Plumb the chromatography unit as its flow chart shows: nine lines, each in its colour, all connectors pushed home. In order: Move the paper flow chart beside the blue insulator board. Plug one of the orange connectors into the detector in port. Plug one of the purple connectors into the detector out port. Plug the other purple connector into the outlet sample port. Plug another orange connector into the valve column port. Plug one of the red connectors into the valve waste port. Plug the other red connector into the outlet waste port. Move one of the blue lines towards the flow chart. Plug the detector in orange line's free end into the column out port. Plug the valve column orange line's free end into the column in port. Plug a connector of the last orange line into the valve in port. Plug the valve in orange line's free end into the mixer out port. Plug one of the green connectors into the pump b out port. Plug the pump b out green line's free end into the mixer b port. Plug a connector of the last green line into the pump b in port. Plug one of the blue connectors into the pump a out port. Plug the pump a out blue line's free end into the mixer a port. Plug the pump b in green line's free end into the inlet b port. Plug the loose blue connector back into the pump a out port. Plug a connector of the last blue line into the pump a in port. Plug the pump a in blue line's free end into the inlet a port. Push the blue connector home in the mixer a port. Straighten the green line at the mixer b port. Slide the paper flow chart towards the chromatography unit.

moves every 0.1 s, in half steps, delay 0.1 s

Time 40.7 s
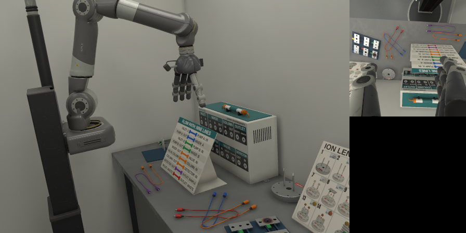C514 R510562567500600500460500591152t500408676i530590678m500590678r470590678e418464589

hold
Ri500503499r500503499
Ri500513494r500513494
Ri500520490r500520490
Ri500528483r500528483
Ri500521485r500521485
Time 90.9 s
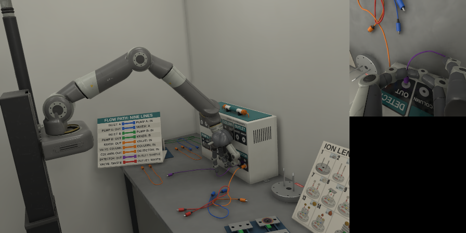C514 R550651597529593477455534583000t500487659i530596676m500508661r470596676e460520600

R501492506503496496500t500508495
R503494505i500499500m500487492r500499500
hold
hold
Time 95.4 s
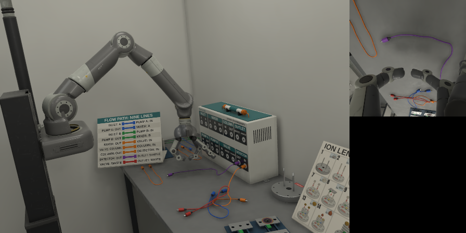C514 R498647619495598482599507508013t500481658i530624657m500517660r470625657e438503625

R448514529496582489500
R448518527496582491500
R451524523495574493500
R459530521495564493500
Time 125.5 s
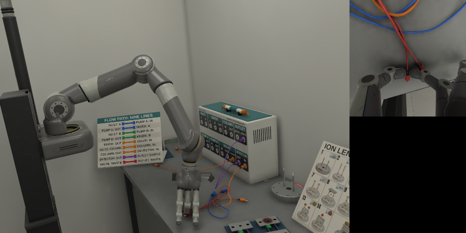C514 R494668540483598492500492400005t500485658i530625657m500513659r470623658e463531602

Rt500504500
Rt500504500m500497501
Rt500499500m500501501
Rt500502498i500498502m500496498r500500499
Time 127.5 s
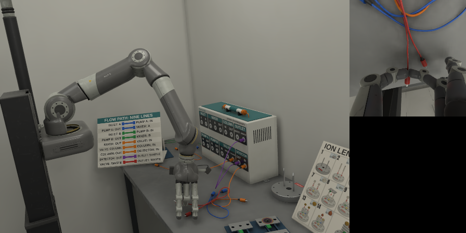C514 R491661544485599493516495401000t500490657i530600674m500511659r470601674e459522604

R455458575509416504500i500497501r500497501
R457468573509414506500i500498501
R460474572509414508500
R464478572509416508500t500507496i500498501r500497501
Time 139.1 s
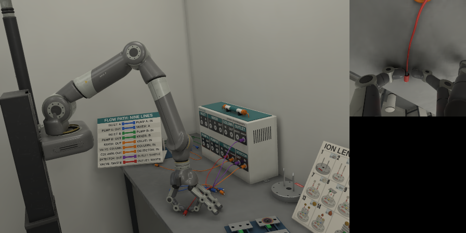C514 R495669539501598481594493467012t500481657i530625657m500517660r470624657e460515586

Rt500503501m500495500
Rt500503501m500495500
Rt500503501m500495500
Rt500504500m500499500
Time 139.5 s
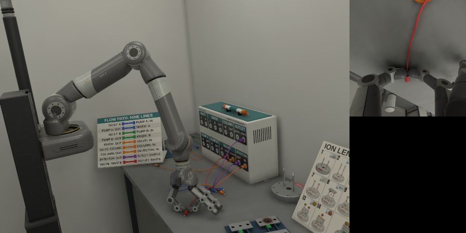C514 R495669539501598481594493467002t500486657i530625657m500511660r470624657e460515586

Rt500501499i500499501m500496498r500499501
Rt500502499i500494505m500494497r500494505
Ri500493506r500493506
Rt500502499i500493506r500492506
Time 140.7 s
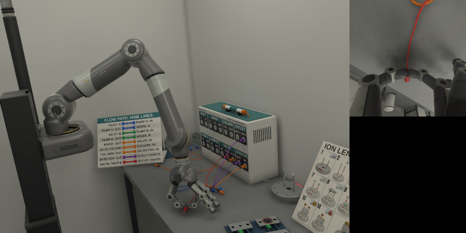C514 R495664539501598482595494470000t500486658i530613666m500509660r470612667e457511588

R456450550504444509500r500495503
R437444561504436511500i500498501r500498501
R428432568502434513500i500501499r500501500
R437422575501434515500i500503498r500503499
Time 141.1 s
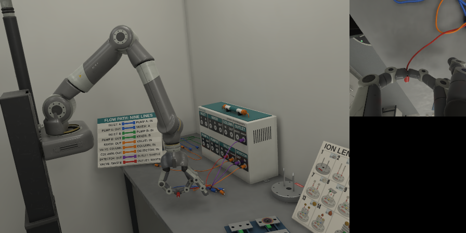C514 R486651549502599485600499507000t500486658i530606671m500509660r470606670e447496589

R459416578499430516500i500504498r500503498
R493418580497426516500i500504498r500503498
R527424583495422515500
R562438579491422515500t500503499i500501499
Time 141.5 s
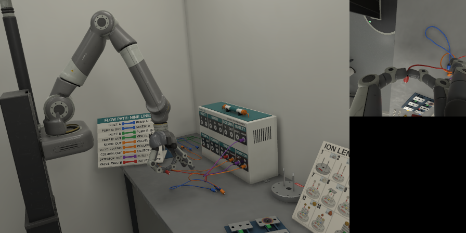C514 R477633566501599484581509558000t500487657i530610668m500508660r470610668e429481595

R587450576489422514500m500495497r500499500
R603462569489426512500t500504498i500498501m500494497r500498501
R610470564490430508500t500504498i500496502m500493496r500496502
R611476556489434506500t500505498i500495503m500492496r500496503
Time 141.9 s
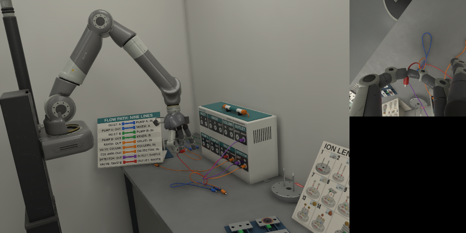C514 R494621583502597478533520592000t500487658i530610668m500508660r470610668e427481601

R614482551489438504500t500505497i500494503m500491495r500495503e540540524
R618490543490442500500t500506497i500494503r500494503
R619496535490446498500i500494503m500490494r500494503
R612502522492452498500t500507496i500496503m500489493r500494503
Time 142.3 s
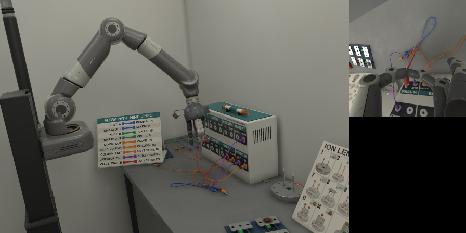C514 R520617594510596472485529595000t500487658i530604671m500508660r470604671e436489605

R600510509494462497500i500496503r500495503
R578514497496476497500i500495503r500495503
R555514490498488498500
R532512490501494496500
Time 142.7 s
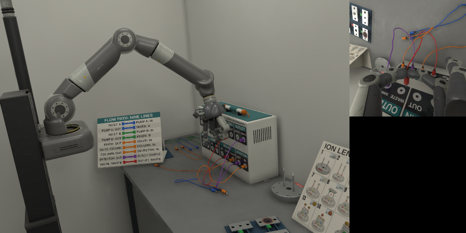C514 R542619597518594471459534585000t500488658i530599675m500508660r470598675e447501604

R516508491t500505497i500497501m500492495r500498501
R505504495t500504498m500493496
R500500498t500503498i500499500m500495497r500499500
Ri500502499r500501499
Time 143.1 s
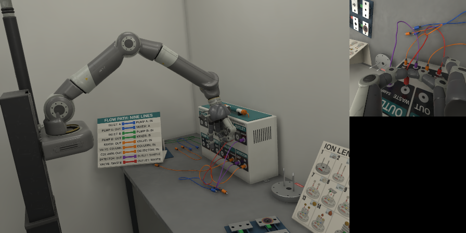C514 R547621595520594472457534584000t500487658i530594676m500508660r470595676e450504603

Rr500502499
Ri500502499
hold
R502500500
R507498503
R511498504
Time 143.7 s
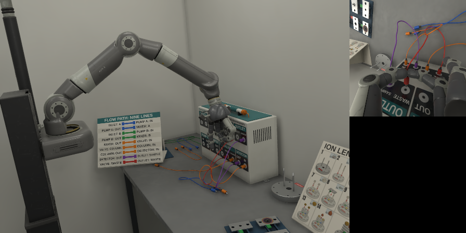C514 R547621595520594472457534584000t500487658i530596675m500508660r470597675e449504603

R511500504
R510502502
R508504502
R508506502
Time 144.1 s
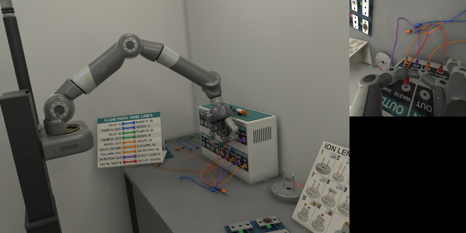C514 R549621596520594472457534584000t500487658i530597675m500508660r470597675e451506603

R507502503
R504498503500498498500
R502494502503496494500i500501500m500494497r500501500
R499492504506494491500t500504498i500500501m500493496r500499500
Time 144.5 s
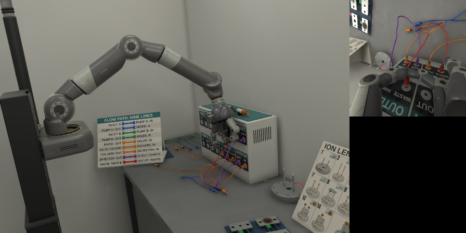C514 R550621596521594472457534584000t500487658i530597675m500508660r470597675e452507603

R499488506506492489500t500505497i500499501m500492495
R497488507506490489500t500506497i500498501m500491495r500498501
R497488507504492491500m500489494
R499490504503496494500t500508495i500498500m500488493
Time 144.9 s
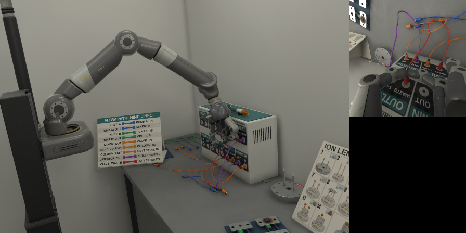C514 R550620597529593478455534583000t500487658i530596676m500508660r470596676e448501601

hold
Rr500499500
hold
hold
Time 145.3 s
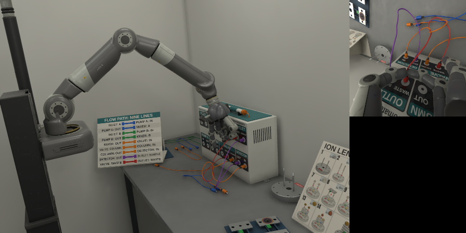C514 R550619597531593479454534582000t500487659i530594676m500508660r470595676e447500601

hold
R505498505500498498500
R507496505t500513492i500504499m500480487r500504498
R511496506500496500500t500520486i500505498m500471477
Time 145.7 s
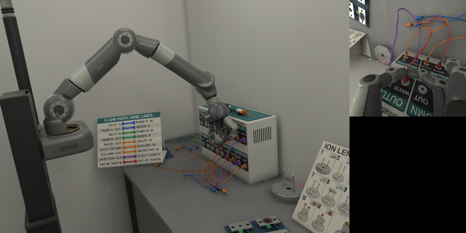C514 R550619598531593479454534582000t500487659i530594676m500508660r470594676e447500601

R515496509500494502500t500522484i500502499m500468474r500502499
R518496512i500498501m500467473r500499501
R520496512500496498500t500522484
R518496514i500498501r500498501
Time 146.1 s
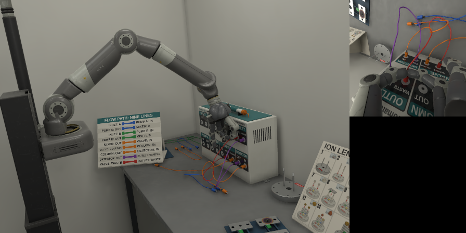C514 R551619598530593480452533581000t500488659i530597675m500508661r470597675e448501600

R520496514500498498500
R522496514
hold
R522496514
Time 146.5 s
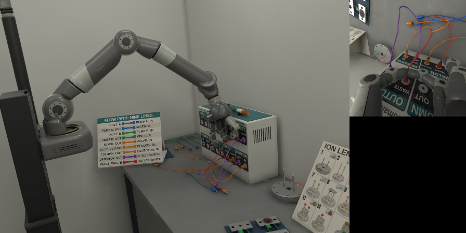C514 R551619598530593480452533581000t500488659i530595676m500508661r470595676e449502600

hold
hold
R513498509
R504500503
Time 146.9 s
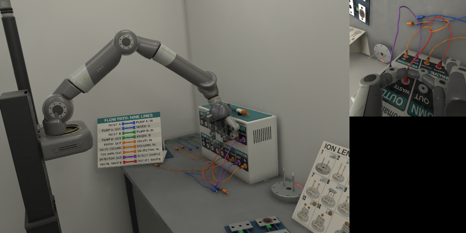C514 R551619598530593480452534581000t500488659i530595676m500508661r470595676e449502600

R502500502t500515488i500507497m500475481r500507496
R502500502t500503495i500517491m500493493r500520489
Rt500494499i500525484m500507499r500522487
Rt500492500i500521485m500510500r500516489
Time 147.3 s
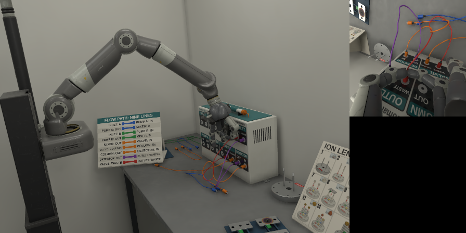C514 R551619598531593480451534580000t500487658i530607670m500508660r470608669e448500600

Rt500492500i500514489m500511501r500513490
Rt500496500m500506501
Rt500499500m500501500
R498498500
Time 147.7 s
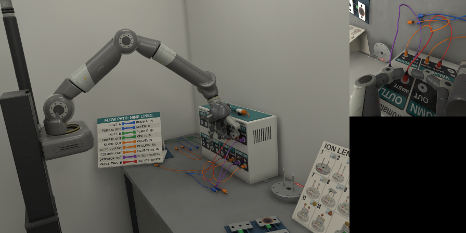C514 R551619598532593480451534580015t500480658i530625657m500518660r470624657e448500600

R493494503
R486486508
R470476519
R453470534
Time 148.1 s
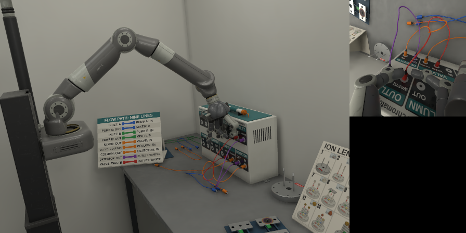C514 R549617599532593480451534580014t500480658i530625657m500517660r470625657e447499600

R434474555
R422484568
R416500577500500502500
R415514579
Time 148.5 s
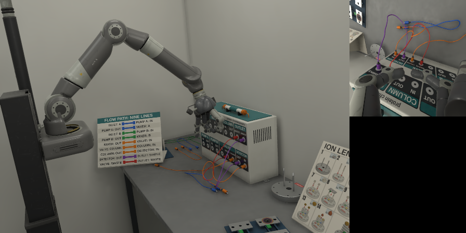C514 R534612612532593481451534580014t500480658i530625657m500517660r470625657e437490605

R418532576501500504500e466492548
R422550568503500507500
R432572548506500509500
R442588524511500516500
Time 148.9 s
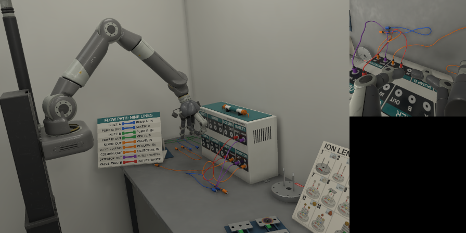C514 R516621628529594482450531581014t500480658i530625657m500517660r470625657e429488615

R451596501519500526500e551534479
R456600487524498533500e567542460
R462594485524496533500e575548439
R470584484523496529500e575554429
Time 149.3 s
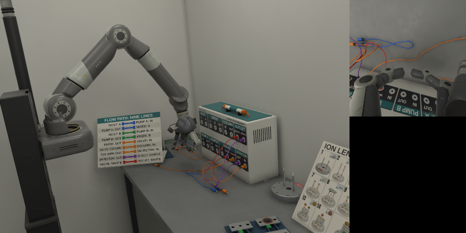C514 R504643629510599495445510583014t500480658i530625657m500517660r470625657e438495613

R482570488518498522500
R491556492510498512500
R496538497505500505500
R498522500
